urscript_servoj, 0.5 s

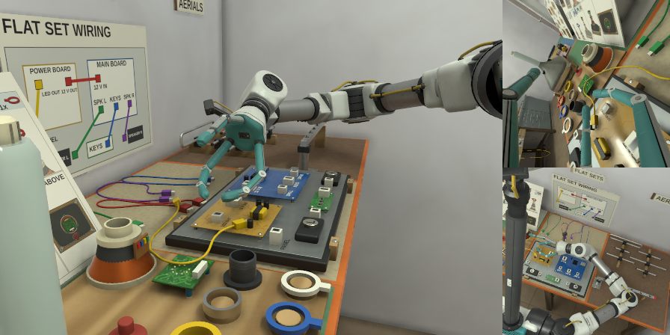R joints 91 44 -78 106 -58 40 -53, 570 128 827, -1 91 -42, 1 -42 -91, 78, tips 0 -97 200, 17 10 199, -16 9 200. Torso joints 115. Base. Camera 321 669 1042, 32 -90 -29, -94 -33 1
servoj([1.5800, 0.7698, -1.3676, 1.8475, -1.0095, 0.6950, -0.9295])
rq_move(142)
set_thumb([0.000, -0.097, 0.200])
set_index([0.017, 0.010, 0.199])
set_middle([-0.016, 0.009, 0.200])
set_torso([0.115])
set_base([0.000, 0.000, 0.0000])

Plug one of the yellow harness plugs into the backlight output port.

servoj([1.9309, 0.6712, -1.5447, 1.8354, -1.1545, 0.8754, -0.3962])
set_thumb([0.000, -0.096, 0.200])
set_middle([-0.017, 0.010, 0.200])
